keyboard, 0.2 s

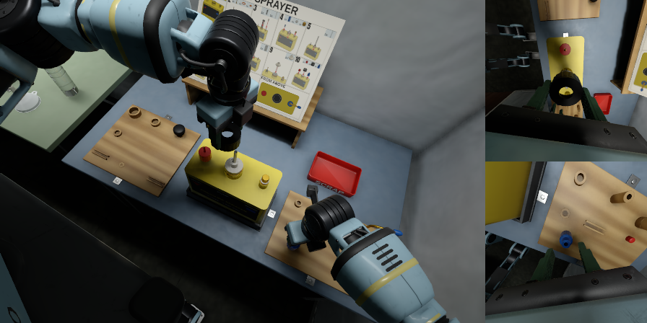R 194 678 133, -1 100 -1, 98 1 21, 46. L -6 440 300, -1 100 -1, 66 2 75, 57. Base. Camera 769, 5 88 47, 100 -6 0

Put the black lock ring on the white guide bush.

R> f2 L> d14 f7 s6 x10
